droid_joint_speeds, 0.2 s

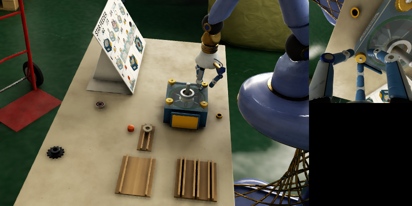R joints -20 22 -23 138 21 23 -36, 364 -8 96, 0 0 -100, 97 26 0, 35, tips 0 -25 146, 22 13 147, -22 13 146. Torso joints 591. Base. Camera 187 1270 980, 22 -76 -61, -95 -31 4

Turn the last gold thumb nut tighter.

[0.00, 0.00, 0.00, 0.00, 0.00, 0.00, 0.00, 0.87, 0.000, 0.044, 0.000, -0.039, -0.023, 0.000, 0.039, -0.023, 0.000, 0.000, 0.000, 0.000, 0.00]
